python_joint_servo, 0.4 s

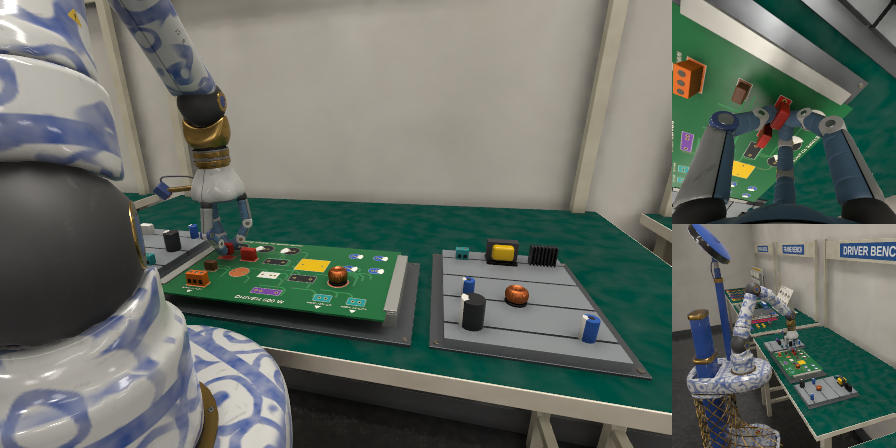R joints -63 23 -26 116 13 42 10, 368 265 54, 3 -1 -100, 94 35 3, 5, tips 0 -17 145, 5 5 143, -5 5 144. Torso joints 478. Base. Camera 10 -267 299, 75 58 -33, 60 -80 -4
arm.servo_j([-1.102, 0.407, -0.446, 2.025, 0.219, 0.739, 0.167])
arm.gripper.move(0.005)
arm.move_thumb(0.000, -0.017, 0.145)
arm.move_index(0.005, 0.005, 0.143)
arm.move_middle(-0.005, 0.005, 0.144)
torso.move(0.478)
base.move(0.000, 0.000, 0.000)

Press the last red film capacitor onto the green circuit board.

arm.servo_j([-1.090, 0.433, -0.433, 2.032, 0.234, 0.709, 0.155])
arm.gripper.move(0.035)
arm.move_thumb(0.000, 0.016, 0.123)
arm.move_index(-0.026, -0.015, 0.111)
arm.move_middle(0.027, -0.016, 0.108)
